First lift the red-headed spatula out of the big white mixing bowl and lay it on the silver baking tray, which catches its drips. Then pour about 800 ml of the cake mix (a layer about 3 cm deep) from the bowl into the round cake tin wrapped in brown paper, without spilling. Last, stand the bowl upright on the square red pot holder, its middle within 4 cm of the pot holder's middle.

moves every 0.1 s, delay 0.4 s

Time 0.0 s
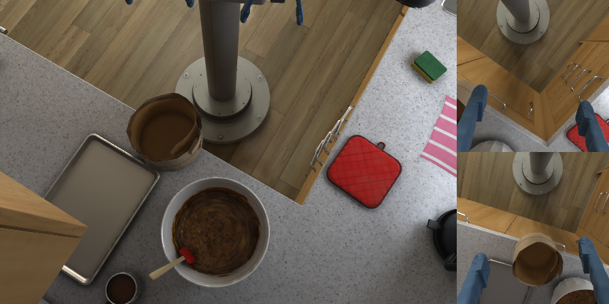C575 R463695394500600500600500495124e390664415 L529715395500600500600500495124e606681395

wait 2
R501501498500500499500
R503502496
R505503493500499497500e499503497
R507505491500499496500e499504496
R510506489500499494500e498506495
R513508486500500492500e498508493
R516509483500500491500e498510492
R519510481501500489500e498511491
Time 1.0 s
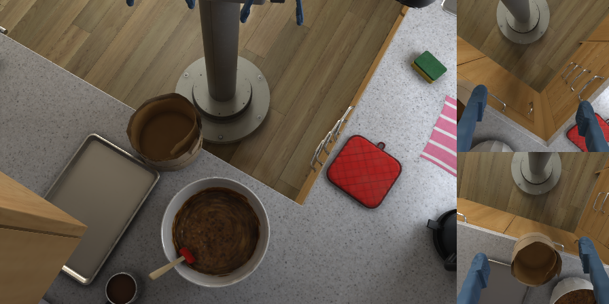C575 R464695393501600500600499495124e390665414 L529715395500600500600500495124e606681395

R523510480501500487500e497513489
R527511478502501485500e497515488
R530510476502502482500e496517488
R534510475503503480500e496519487
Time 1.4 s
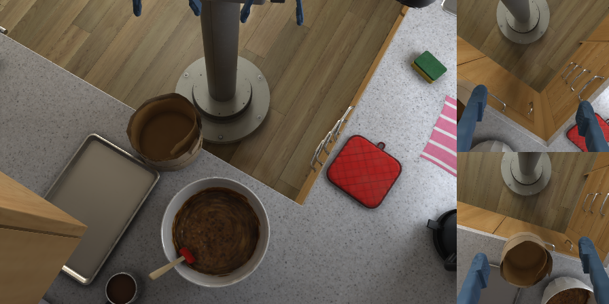C575 R468698388510600501599490495124e389667412 L529715395500600500600500495124e606681395

R537508474503504478500e495521487
R540505473504506476500e495522486
R541502470506508474500e495524487
R542498468507511472500e495525487
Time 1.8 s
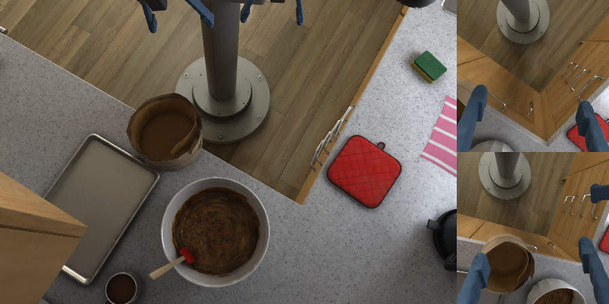C575 R477702381526597503597475494124e389671409 L529715395500600500600500495124e606681395

R542495464509513471500e494527487
R540491461510515469500e494529487
R537488456512517468500e494531487
R532485451514520467500e493532488
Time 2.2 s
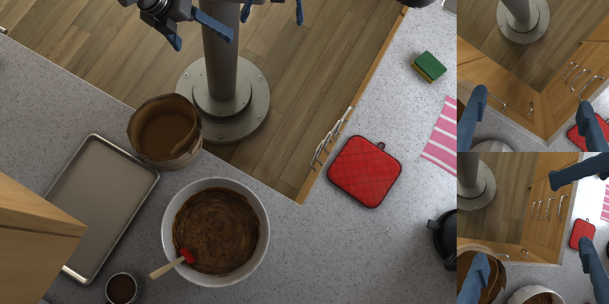C575 R490704372550586505586451487124e388678404 L529715395500600500600500495124e606681395

R525483445515522466500e494533489
R517483438517524465500e493534490
R508484431518526465500e494534491
R498488425519527466500e495534492
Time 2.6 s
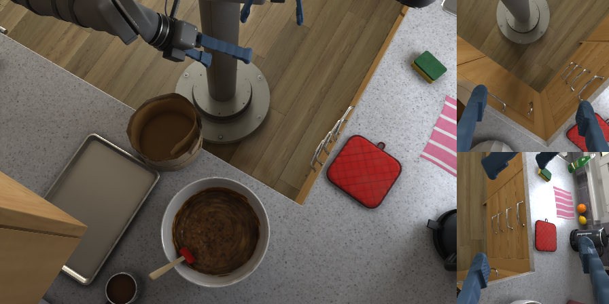C575 R504702359577564503561428467124e387687399 L529715395500600500600500495124e606681395

R489492421520529467500e497534492
R482497418521530467500e500532492
R479500416521530468500e506529490
R479504416520530469500
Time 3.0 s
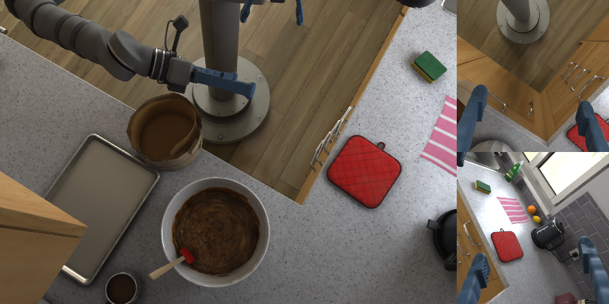C575 R511696339595530489518421441124e385698395 L529715395500600500600500495124e606681395

R479508418519531471500
R478514422519531473500
R476520427518531476500e528513484
R473528433518531478500
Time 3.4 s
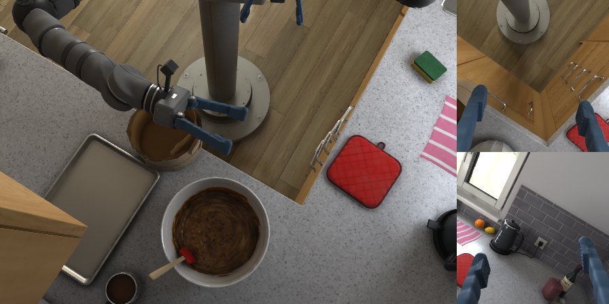C575 R507694311592500460468441426124e386708392 L529715395500600500600500495124e606681395

R471536440518531480500
R469542449517530482500
R468546457516530485500e530512488
R467549466516529487500e529511490
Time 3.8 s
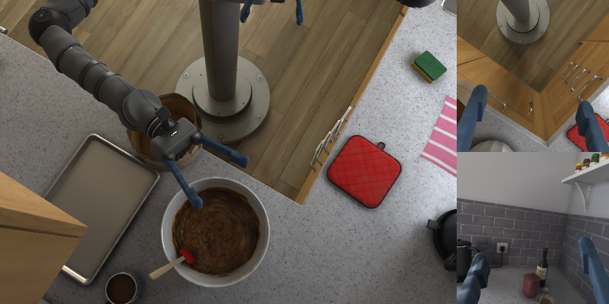C575 R499698284570486430429475434124e393715387 L529715396500600500600500495124e606681395

R469549474515528489500e528509491
R470550482514526491500e527510492
R473549489513524493500e525510493
R475545495512522495500e523509495
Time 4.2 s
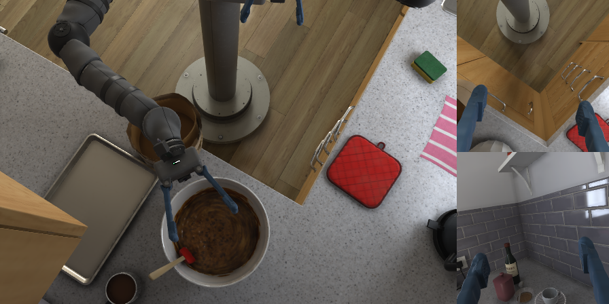C575 R489711265539491408408504461124e403720382 L529715395500600500600500495124e606681395

R477541499511520496500e522509495
R480537502510519497500e521508496
R483533504508516498500e519507497
R486528506507514499500e517506498
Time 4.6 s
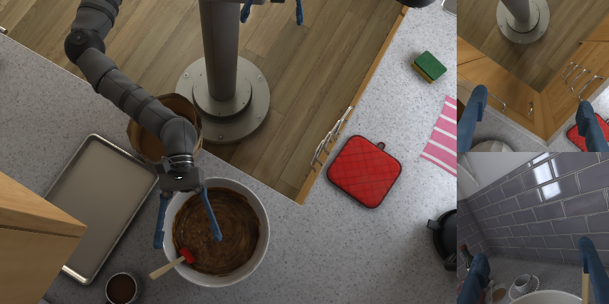C575 R478728257508504400402519492124e412724380 L529715395500600500600500495124e606681395

R488524506506512500500e514505498
R490519506505510500500e512504499
R493514505504507500500
R495510504503505500500
